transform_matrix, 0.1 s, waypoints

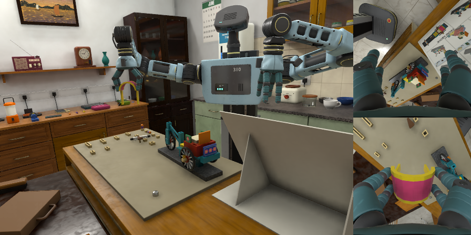R 450 -358 314, 0 -1 -100, -41 91 -1, 69, tips 19 -41 131, 19 44 131, -19 43 131, -19 -43 131. L 415 207 281, 3 -8 -100, 95 30 0, 112, tips 19 66 131, 19 -66 131, -19 -66 131, -19 66 131. Base. Camera 1230 300 404, -85 -47 -23, -47 88 -6
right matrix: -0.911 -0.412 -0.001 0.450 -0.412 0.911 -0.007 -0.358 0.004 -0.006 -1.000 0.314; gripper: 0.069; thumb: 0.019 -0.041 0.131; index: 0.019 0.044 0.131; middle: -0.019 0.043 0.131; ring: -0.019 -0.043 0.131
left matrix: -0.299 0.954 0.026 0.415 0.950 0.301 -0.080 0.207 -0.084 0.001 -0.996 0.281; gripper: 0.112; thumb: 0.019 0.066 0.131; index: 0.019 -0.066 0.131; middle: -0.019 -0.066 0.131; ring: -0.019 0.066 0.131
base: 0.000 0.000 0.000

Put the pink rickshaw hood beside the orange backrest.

right matrix: -0.854 -0.521 -0.007 0.450 -0.521 0.854 -0.001 -0.234 0.007 0.003 -1.000 0.320; gripper: 0.055; thumb: 0.019 -0.030 0.130; index: 0.019 0.027 0.130; middle: -0.019 0.023 0.130; ring: -0.019 -0.025 0.130
left matrix: -0.299 0.954 0.026 0.415 0.950 0.301 -0.081 0.207 -0.085 0.001 -0.996 0.281
base: 0.000 0.000 0.001
